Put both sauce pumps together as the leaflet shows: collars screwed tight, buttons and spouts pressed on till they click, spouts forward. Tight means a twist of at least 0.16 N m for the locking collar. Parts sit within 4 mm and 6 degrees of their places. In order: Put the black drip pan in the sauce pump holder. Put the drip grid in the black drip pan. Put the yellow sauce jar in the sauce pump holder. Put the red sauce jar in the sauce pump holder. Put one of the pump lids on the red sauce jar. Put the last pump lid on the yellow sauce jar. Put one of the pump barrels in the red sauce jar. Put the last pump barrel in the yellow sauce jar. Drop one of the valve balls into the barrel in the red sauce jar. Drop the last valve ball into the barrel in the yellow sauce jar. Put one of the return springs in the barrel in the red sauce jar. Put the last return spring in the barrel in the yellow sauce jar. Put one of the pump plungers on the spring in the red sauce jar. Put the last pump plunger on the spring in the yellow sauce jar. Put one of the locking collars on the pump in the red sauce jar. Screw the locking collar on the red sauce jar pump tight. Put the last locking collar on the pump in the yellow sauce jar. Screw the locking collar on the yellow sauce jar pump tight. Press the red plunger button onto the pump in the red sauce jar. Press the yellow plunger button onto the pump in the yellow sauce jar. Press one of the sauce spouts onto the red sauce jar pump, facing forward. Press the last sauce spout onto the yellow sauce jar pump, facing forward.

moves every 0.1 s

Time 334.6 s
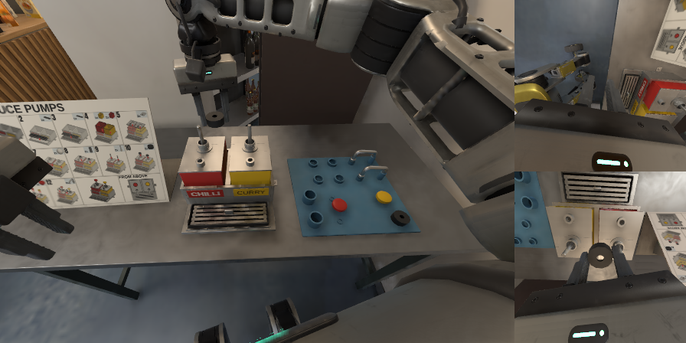C549 R477562345500600499406500465040e548514320 L440560271500600500509500600022e380511230 E483549

R462481523501482500500
R469487519501485501500
R478497513501489501500
R487506509501494500500
R496514505501498500500
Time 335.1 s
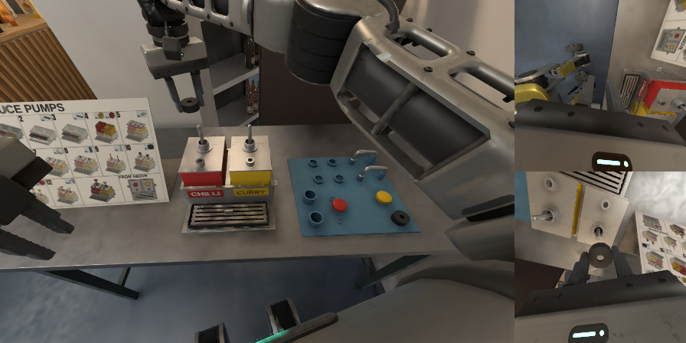C549 R464559352500600500416500446040e525514313 L440560271500600500509500600022e380511230 E483549

R500513502
R501507501
hold
hold
hold
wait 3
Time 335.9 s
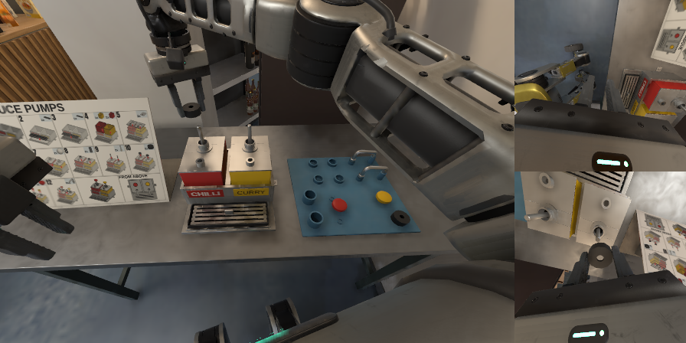C549 R464562352500600500416500446040e525515314 L440560271500600500509500600022e380511230 E483549

R503508496
R506517492
R507522493
R505521495
R502514497
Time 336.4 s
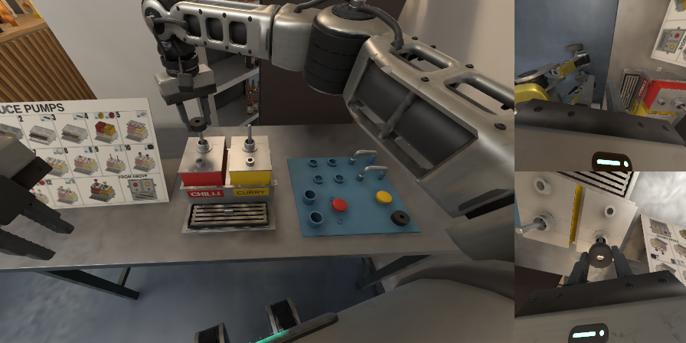C549 R467571349500600500416500446040e532519317 L440560271500600500509500600022e380511230 E483549

R500507499
R500505500
R500506500
R500505500
hold
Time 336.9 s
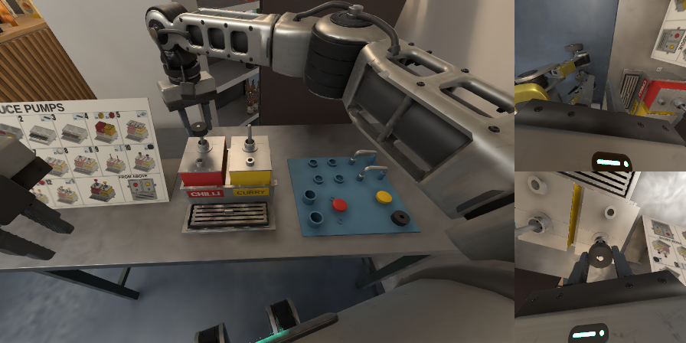C549 R467574349500600500416500446040e532521317 L440560271500600500509500600022e380511230 E483549

hold
hold
R500505500
R500512500
R500517500
R500519500
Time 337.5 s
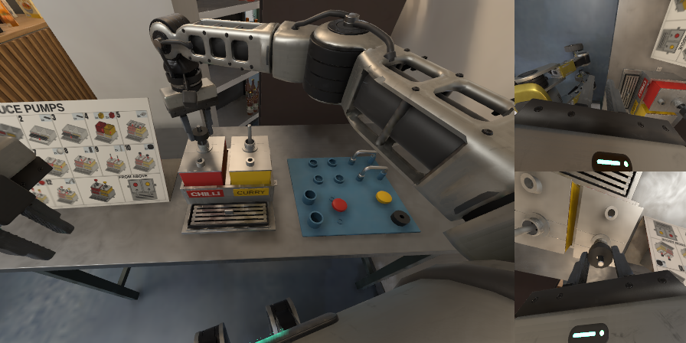C549 R467578349500600500416500446040e532523318 L440560271500600500509500600022e380511230 E483549

R500516500
R500511500
hold
R500501500
hold
